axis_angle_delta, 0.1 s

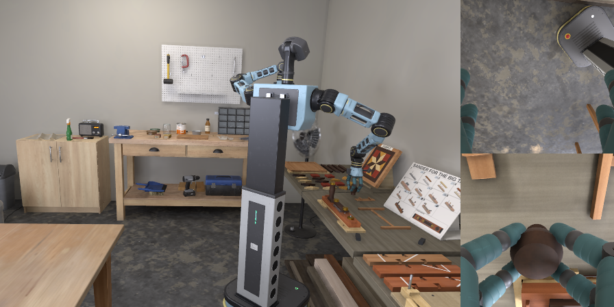R 364 -311 95, 0 0 -100, -72 -69 0, 19, tips 19 -17 129, 19 18 130, -19 15 129, -19 -19 130. L 389 246 564, 0 0 -100, -65 -76 0, 112, tips 18 66 131, 19 -66 131, -19 -66 131, -19 66 131. Base. Camera -1463 -896 660, 75 63 -21, 65 -76 4

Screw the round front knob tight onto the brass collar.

right position: 0.9 1.3 7.3; rotation: 0.17 0.99 -0.03 0.3; gripper: 0.3; thumb: -0.1 0.8 -0.3; index: 0.0 -2.1 -0.8; middle: 0.0 -1.4 -0.5; ring: 0.0 2.1 -0.8
left position: 0.0 0.0 0.0; rotation: -1.00 0.04 -0.08 0.1; gripper: 11.1; index: 0.0 0.0 0.0; middle: 0.0 0.0 0.0; ring: 0.0 0.0 0.0
base: 0.0 0.0 0.0
